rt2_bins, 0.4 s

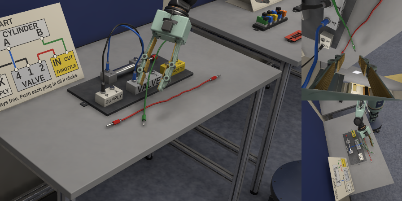R 838 -433 128, 62 21 -76, -36 93 -4, 62. Camera 1991 543 977, -65 -55 -52, -68 73 8

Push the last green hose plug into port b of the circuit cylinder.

0 143 129 109 137 122 122 165
